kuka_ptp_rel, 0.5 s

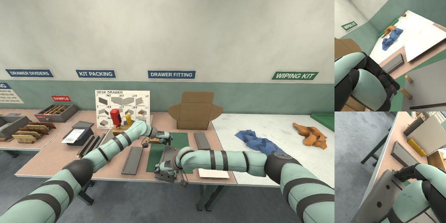R joints 63 36 -80 102 70 -48 22, 395 22 36, 0 0 -100, 27 96 0, 81, tips 13 -15 101, 18 94 102, 3 93 104. L joints 53 26 -44 66 113 -62 -36, 544 7 87, -2 -33 -94, -25 91 -32, 0, tips 18 -37 68, 15 -40 104, 5 -36 63. Torso joints 289. Base. Camera 126 3 630, 81 3 -59, 3 -100 0

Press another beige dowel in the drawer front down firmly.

L: PTP_REL {A1 -0.70, A2 -0.13, A3 -0.09, A4 0.29, A5 -0.47, A6 0.48, A7 -0.36}
